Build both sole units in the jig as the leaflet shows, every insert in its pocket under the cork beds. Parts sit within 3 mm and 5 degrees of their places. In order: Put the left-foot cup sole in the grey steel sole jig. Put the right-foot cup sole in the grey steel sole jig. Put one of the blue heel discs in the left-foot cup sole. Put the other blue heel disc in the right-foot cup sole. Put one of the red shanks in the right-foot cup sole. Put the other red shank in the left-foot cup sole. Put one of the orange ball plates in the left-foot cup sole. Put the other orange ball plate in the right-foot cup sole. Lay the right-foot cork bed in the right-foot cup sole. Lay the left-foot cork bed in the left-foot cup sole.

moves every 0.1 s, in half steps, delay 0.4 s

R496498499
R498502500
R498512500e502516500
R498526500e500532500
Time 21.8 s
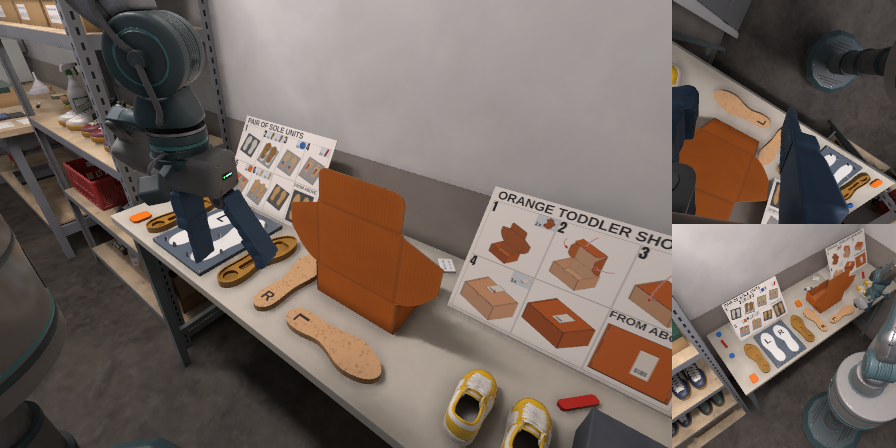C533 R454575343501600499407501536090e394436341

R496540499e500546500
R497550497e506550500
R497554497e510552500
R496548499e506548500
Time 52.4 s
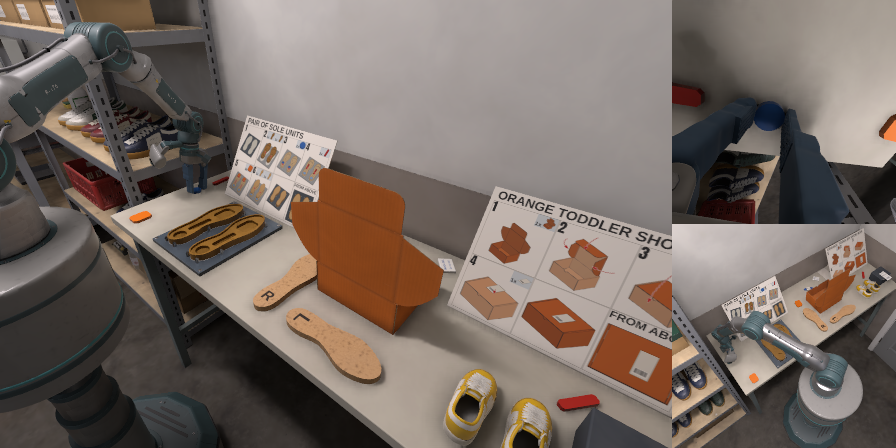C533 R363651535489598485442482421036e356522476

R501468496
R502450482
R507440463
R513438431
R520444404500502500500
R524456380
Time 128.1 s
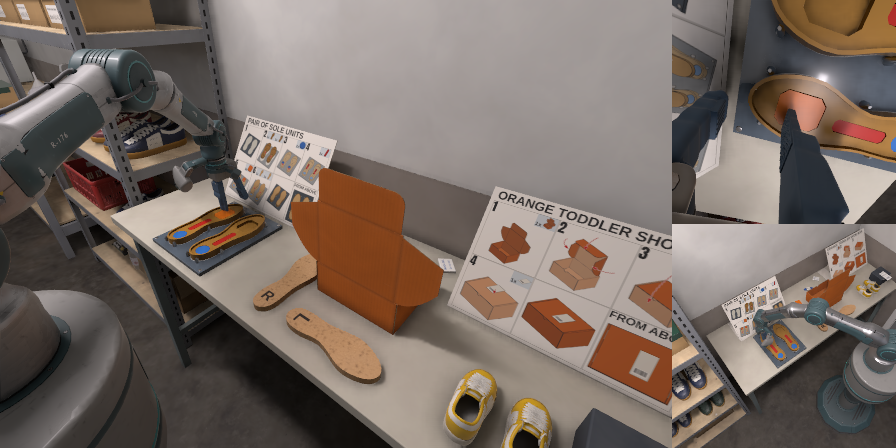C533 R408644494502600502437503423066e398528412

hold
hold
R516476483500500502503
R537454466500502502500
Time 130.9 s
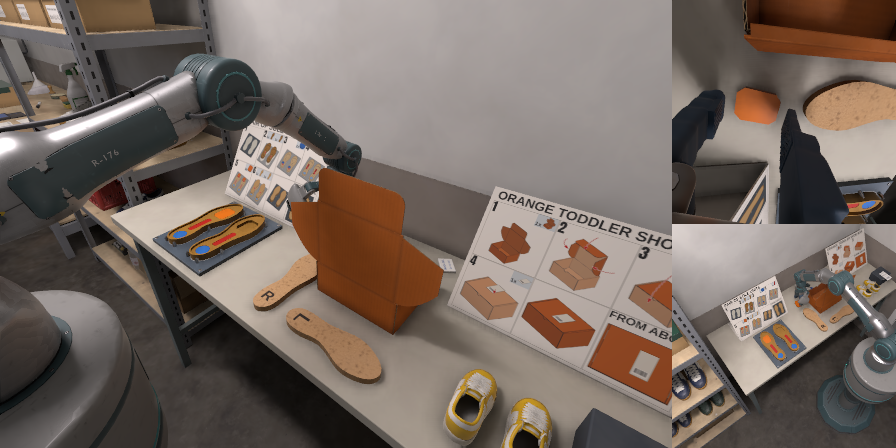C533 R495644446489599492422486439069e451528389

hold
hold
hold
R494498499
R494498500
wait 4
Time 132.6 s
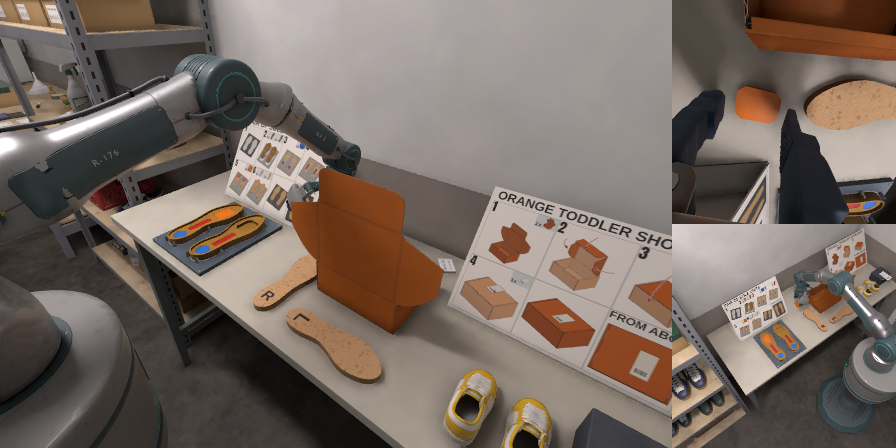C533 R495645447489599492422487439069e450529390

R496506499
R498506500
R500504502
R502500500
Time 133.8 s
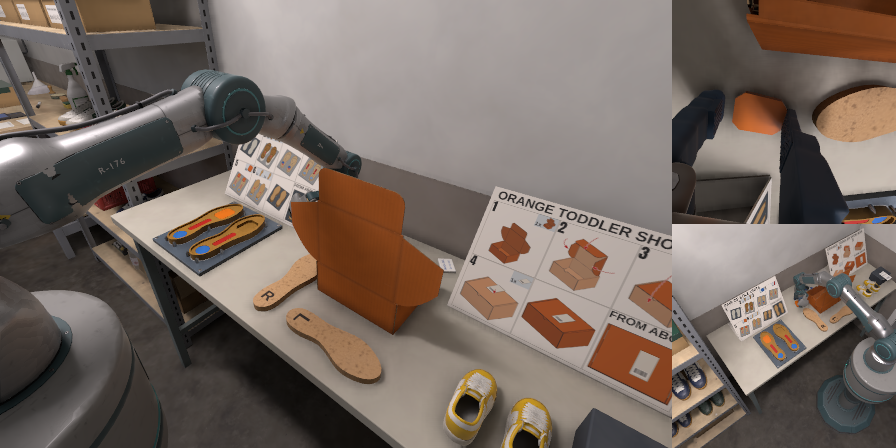C533 R496651447490599492423487438069e451534391

R497498497500500500491
hold
hold
R496484499
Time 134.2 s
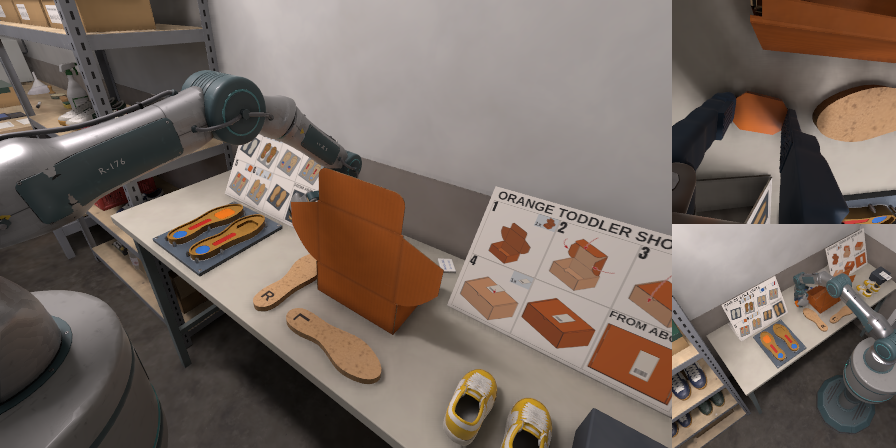C533 R496651447490599492423487438058e451535391

R496468499
R489448501
R477438502500498500500
R448430510500496500500
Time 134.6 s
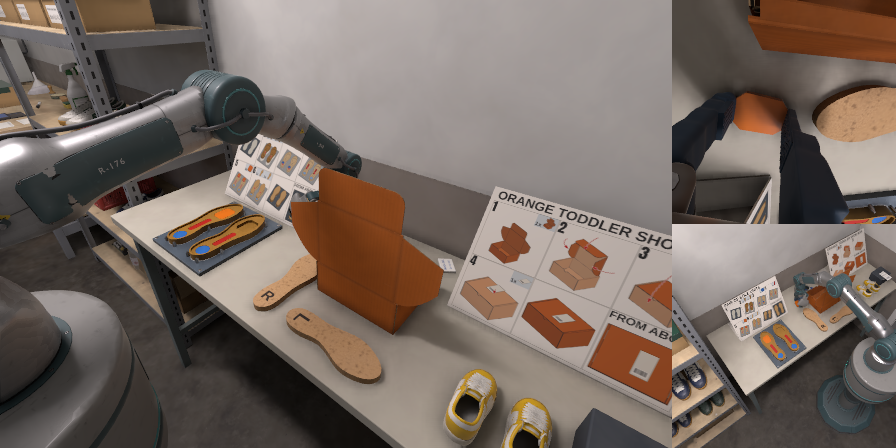C533 R496651447490599492423487438058e451534391

R421432518500494500500
R397444524500492500500
R384460527498490501500
R377474529498488501500
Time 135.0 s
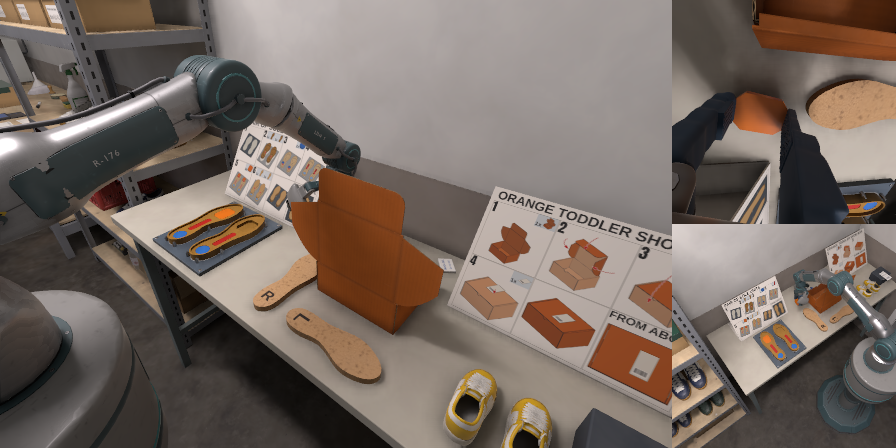C533 R495643448490599492423487438058e450527390

R375484531500488502500
R375494531500488500500
R375502529500490500500
R377510529500490500500
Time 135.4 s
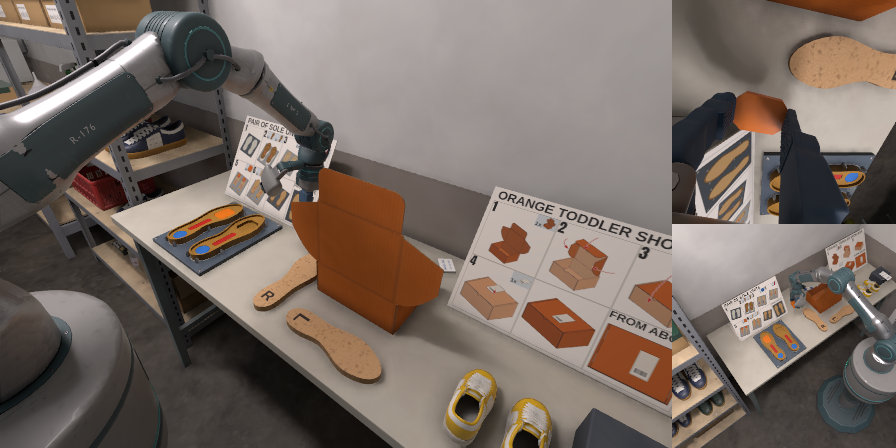C533 R479633452491599492426488434058e439513392

R380520528501490502500
R395530524501492502500
R415534518500494502500
R446534511
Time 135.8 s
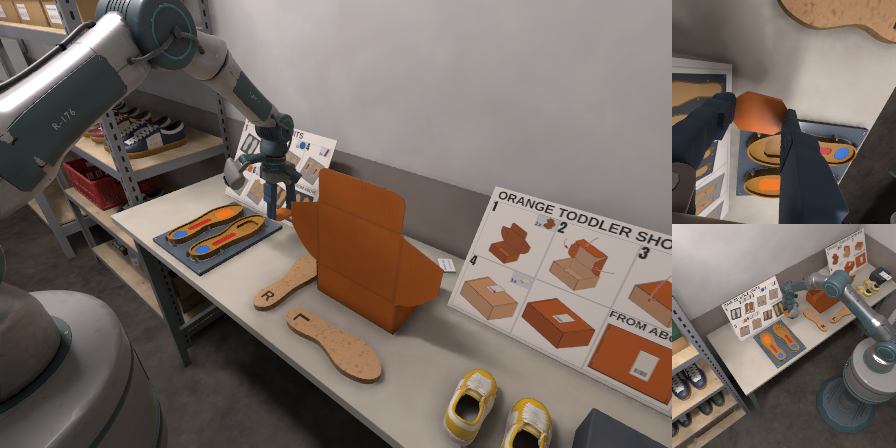C533 R451631459492599490432487428058e425507396

R471528507
R489516501
R498502500502500500500
R501496496
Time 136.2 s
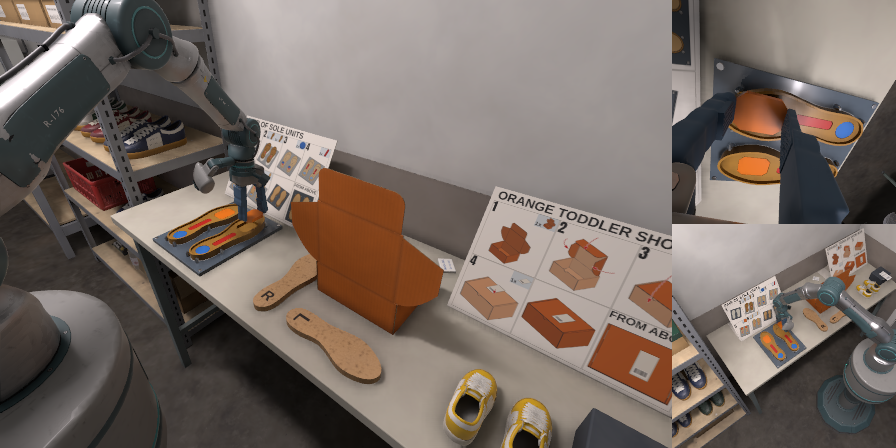C533 R431636463492599490436487424058e414509401

hold
hold
hold
hold
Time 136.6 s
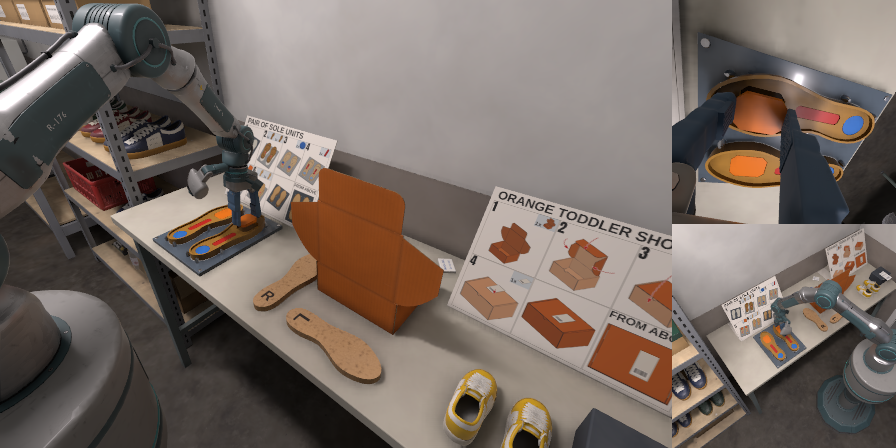C533 R425641465492599489437486424058e412512403

R503498497
hold
hold
hold
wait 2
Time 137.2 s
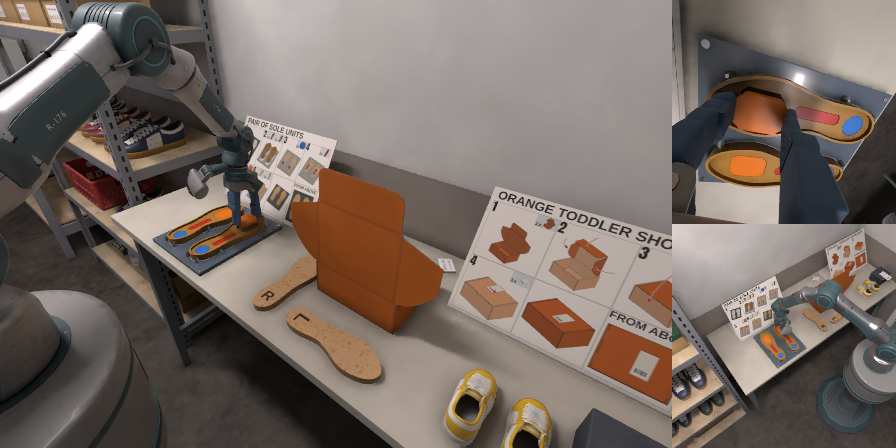C533 R426641465492599490437487424058e412512403

hold
R500506500
R500514500500498500500
R500518498
R499512498
R499508498502500500500
R499506498
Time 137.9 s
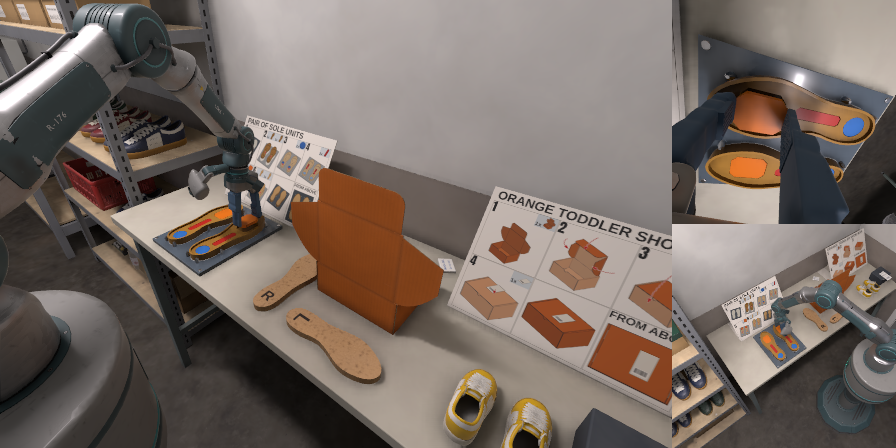C533 R426642465492599490437487424058e412512403

R501504496
R500504498
hold
R499502498500500500510
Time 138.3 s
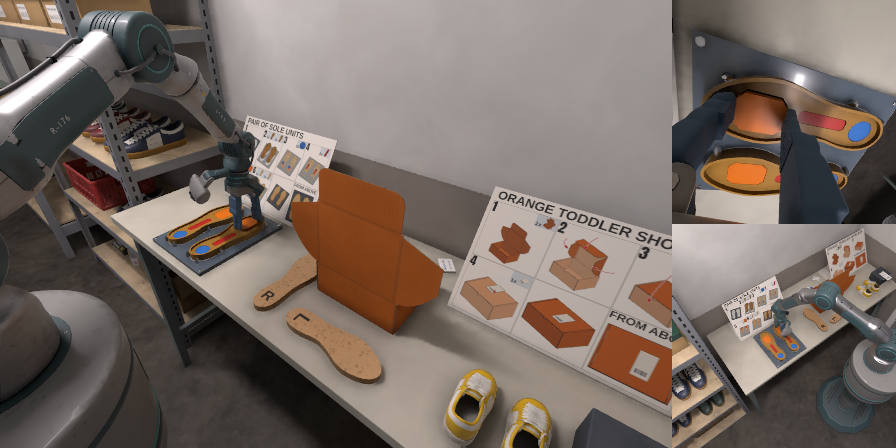C533 R426645465492599490438487423058e412514404

R499502498500500502508
hold
hold
R500498498
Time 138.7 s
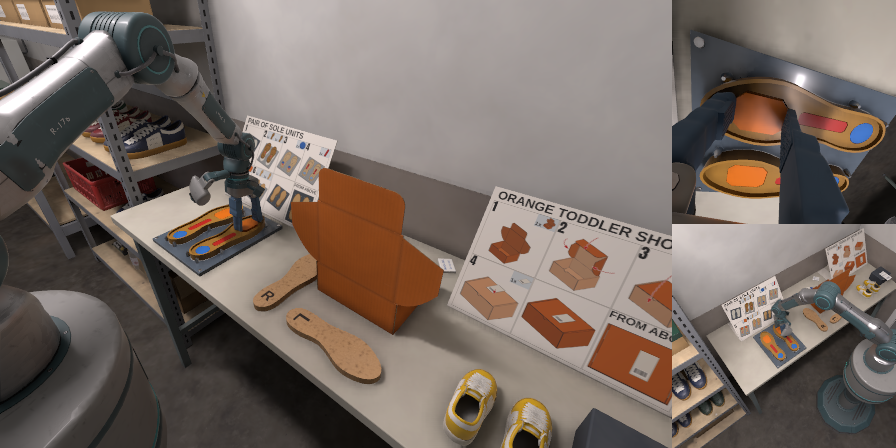C533 R426646465492599490437487423058e413515404

R499496496
hold
R499496496
R499496496
hold
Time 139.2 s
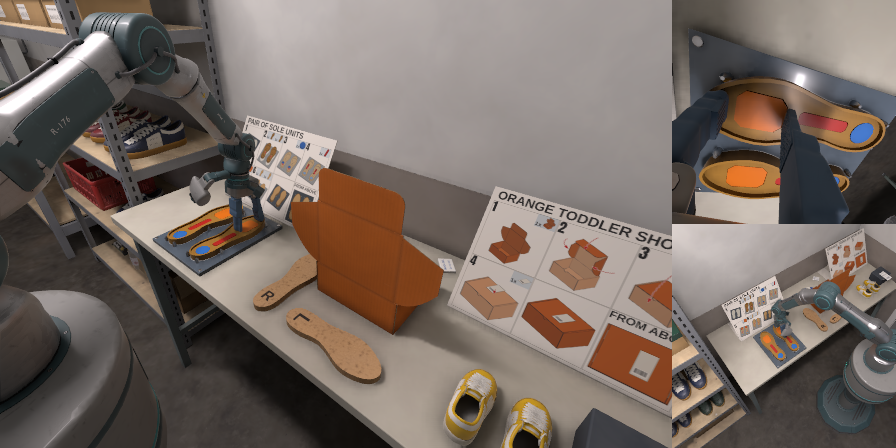C533 R426646465492599490437487423066e413515404

hold
hold
R499484498
R500470494
